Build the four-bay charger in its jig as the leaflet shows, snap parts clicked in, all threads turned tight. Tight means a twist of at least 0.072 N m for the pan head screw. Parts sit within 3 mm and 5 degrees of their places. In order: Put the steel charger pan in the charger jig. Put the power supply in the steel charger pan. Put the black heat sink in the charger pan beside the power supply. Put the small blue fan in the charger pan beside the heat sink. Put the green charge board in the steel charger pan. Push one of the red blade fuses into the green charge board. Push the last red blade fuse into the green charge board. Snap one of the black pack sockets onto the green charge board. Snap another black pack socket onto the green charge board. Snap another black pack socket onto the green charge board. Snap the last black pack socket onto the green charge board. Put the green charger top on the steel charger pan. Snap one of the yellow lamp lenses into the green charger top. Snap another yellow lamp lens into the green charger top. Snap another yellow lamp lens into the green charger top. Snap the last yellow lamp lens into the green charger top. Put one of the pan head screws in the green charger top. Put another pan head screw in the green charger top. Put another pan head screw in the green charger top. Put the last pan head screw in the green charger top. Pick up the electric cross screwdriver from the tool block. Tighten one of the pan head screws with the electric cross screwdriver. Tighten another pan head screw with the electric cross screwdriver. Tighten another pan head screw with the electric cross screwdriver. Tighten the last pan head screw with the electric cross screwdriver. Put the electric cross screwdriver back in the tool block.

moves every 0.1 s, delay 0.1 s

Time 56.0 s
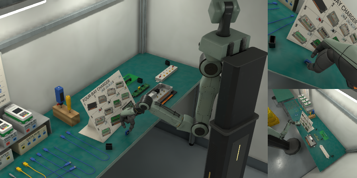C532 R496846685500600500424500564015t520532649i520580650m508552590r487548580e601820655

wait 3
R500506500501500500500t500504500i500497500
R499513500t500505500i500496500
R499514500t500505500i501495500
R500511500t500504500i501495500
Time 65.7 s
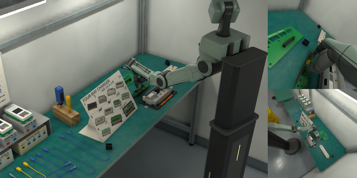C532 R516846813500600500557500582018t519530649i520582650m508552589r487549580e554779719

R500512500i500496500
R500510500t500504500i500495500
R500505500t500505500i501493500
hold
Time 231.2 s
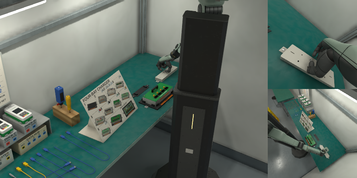C532 R565852874500600501418500557011t522535629i523578631m508552590r486548579e605762782

R500509501500499501500t500504500i501495500
R500506501i501495500
R500503500t500503500i501495500
Ri500495500
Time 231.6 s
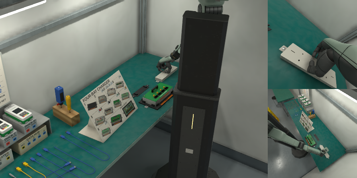C532 R565854874499600501417499556006t522538629i524574631m508552590r486548579e605760784

R500500499t500502500i500495500
Ri500495500
Rt500503500i501495500
Rt500504500i501495500
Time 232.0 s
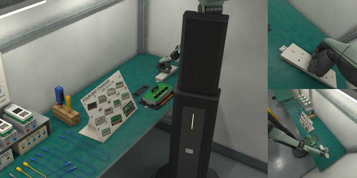C532 R565854874499600501417499556001t522540629i525568630m508552590r486548579e605760784

Rt500505499i501495500
Rt500501499i500499500
Rt500502498i500498498m500500499
Rt500503498i500497497m500500497r500501497
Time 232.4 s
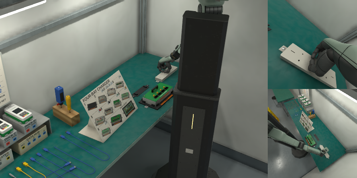C532 R565854874499600501417499556000t522543629i525565631m508552590r486548579e605760784

Ri500496498m500499496r500500497
Rt501504499m500500496r500500496
R500496500t501505498i501496498m500500496r500500497
R500491500i501495498m500500496r500500497
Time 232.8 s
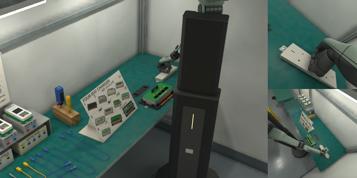C532 R565854874499600501417499556000t522543629i525564630m508552585r487548576e605760784

R500486500t501506497i501494497m500500496r500500497
R500483499t501507497m500500496r500501497
R500478498t501508497i501493496m500500497r500501497
R499474495499497500500m500500497r500501497
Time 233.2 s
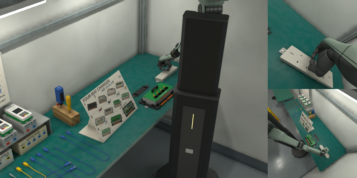C532 R565847874499600501417499556000t522543629i525564631m508552580r486549572e605763779

R496471482499491500500
R493469468500484500500m500501498r500501498
R489476453500477500500
R487485443499472500500m500501498r500501498
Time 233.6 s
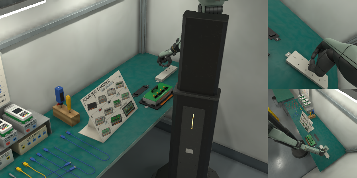C532 R563835864499600502409499541000t522543629i525564631m508553578r486550569e606768769

R486494437498469499500
R485499436498468500500
R486502437498469500500
R486501437499469500500
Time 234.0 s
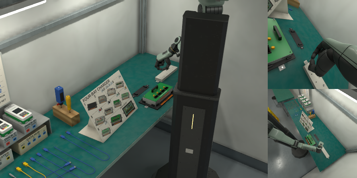C532 R557832836500600501400500496000t522543629i525564631m508553576r486551568e606772757

R486500436499468500500
R486501436498468500500
R485501436498468500500
R485501437498469500500
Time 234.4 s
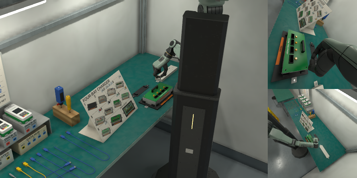C532 R551832808500600501413501451000t522543629i525564631m508553576r486551568e607774746

R486501436498469500500
R486501436498468500500
R486502438498469501500
R487506440498471501500
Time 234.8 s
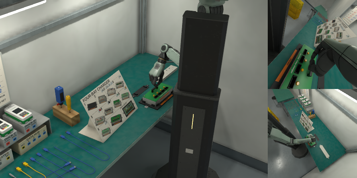C532 R545832780501600501445501416000t522543629i525564631m508553576r486551568e608775737

R489514452498476500500
R493524466498483500500
R496524481498491501500
R498518493499497501500
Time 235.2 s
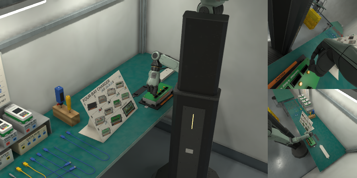C532 R542839762501600501474501403000t522543629i525564631m508553576r486551568e608775735

R499510499
hold
hold
hold
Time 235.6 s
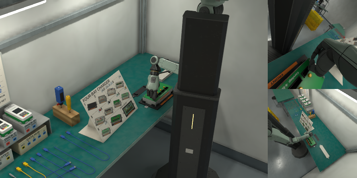C532 R541843761500600500475500403000t522543629i525564631m508553576r486551568e608775736

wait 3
R501503499
R501506499500500501500
R500506500
R500506500
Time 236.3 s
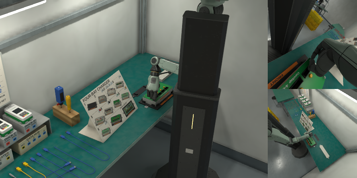C532 R541844761499600500475500403000t522543629i525564630m508553576r486551568e608775735

hold
hold
hold
R501503499t501504499i500496499m500500502r500500502
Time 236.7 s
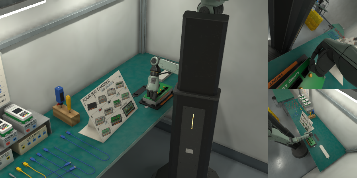C532 R541845761499600500475500403000t522543629i525564630m508553576r486551568e608775736

R500501498m500500504r500500503
R501501498
R502501498m500500504r500499503
R503501499
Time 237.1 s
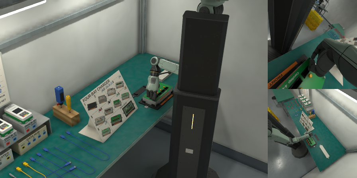C532 R541844760499600500475500403000t522543629i525564630m508553580r486551571e608775735

R503501500
R502502501t502505498i501496498
R501502502t502506497i501495497m500500499
R499502502t502507497m500500498r500501499
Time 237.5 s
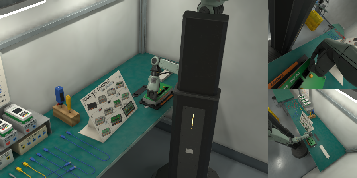C532 R542844761499600500475500403000t522542629i525564630m508553581r486550572e608775735

hold
R498501500t501508496i501494497m500500497r500501497
hold
R500501499
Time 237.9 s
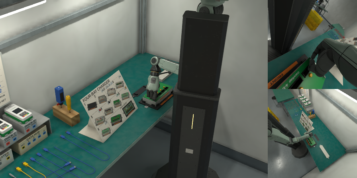C532 R541845761499600500475500403000t522542629i525564630m508553578r486551569e608775736

R501502499m500501498r500501498
hold
R501503499
R501504499
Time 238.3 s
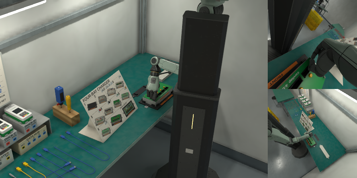C532 R541845761499600500475500403000t522543629i525564630m508554576r486552568e608775736

R501505500
hold
hold
hold
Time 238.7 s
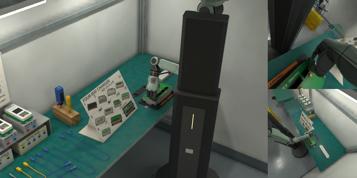C532 R541845761499600500475500403000t522542628i525564629m508554576r486552568e608775736

hold
R502504499
R502503499
R501502500
hold
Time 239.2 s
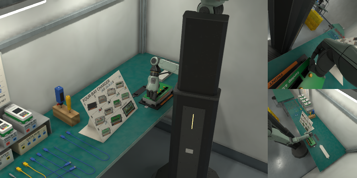C532 R541845761499600500475500403000t522542628i525564630m508554576r486552568e608775736

hold
hold
hold
R500501500
R501500501
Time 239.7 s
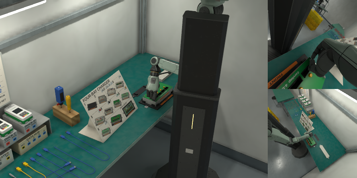C532 R541845761499600500475500403000t522542629i525564630m508554576r486552568e608775736

hold
R501500500
R501499499
hold
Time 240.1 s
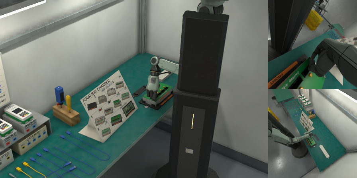C532 R541844761499600500475500403000t522543629i525564630m508554576r486552568e608775736

R500501500
R499502500
R500503500
hold
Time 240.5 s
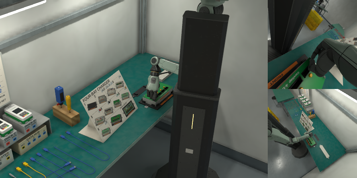C532 R541845761499600500475500403000t522543629i525564630m508554576r486552568e608775736

R500501499
R500500498
Rt502508496
hold
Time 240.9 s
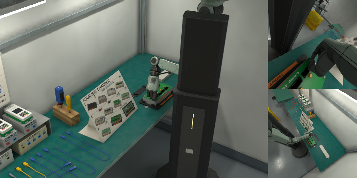C532 R541844760499600500475500403000t522543629i525564630m508554576r486552568e608775735

R498499500
R498500500
R499501500
R500502500
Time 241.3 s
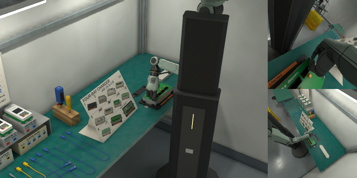C532 R541844760499600500475500403000t522543629i525564630m508554576r486552568e608775736

hold
R501502500
hold
R500500501
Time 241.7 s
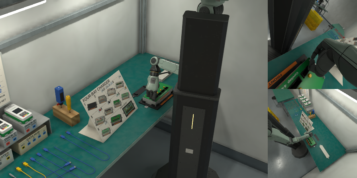C532 R541844761499600500475500403000t522543629i525564630m508554576r486552568e608775736

hold
R499500502
R500499502
hold
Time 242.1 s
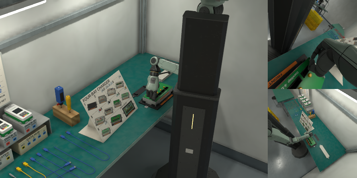C532 R540844761499600500475500403000t523543629i525564630m508554576r486552568e607775736

R501501500
R500502500
R500502500
hold
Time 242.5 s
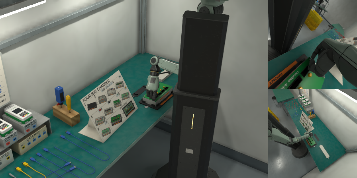C532 R540844761499600500475500403000t523543629i525564630m508554576r486552568e607775736

R501502500
R500502501
hold
R500501500
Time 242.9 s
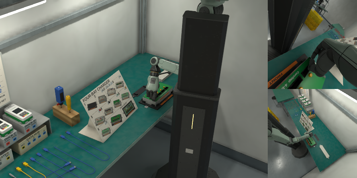C532 R541845761499600500475500403000t523543629i525564630m508554576r486552568e607775736

R500502500
R500502500500500501500
R500501500500500502500
R500502500
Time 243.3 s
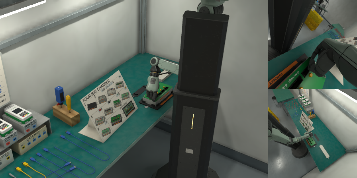C532 R541846761498600500475499403000t523543629i525564630m508554576r486552568e608775736

R500502501500500501500
R500503501499500502500
hold
R500503500500501501500
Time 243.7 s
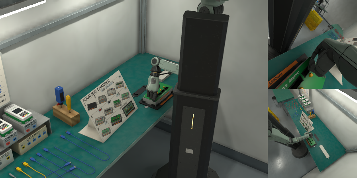C532 R541846761496600499475498403000t523544628i525564630m508554576r486552568e608775736

R500502500501501501500
R500502500500500502500
hold
R500501500
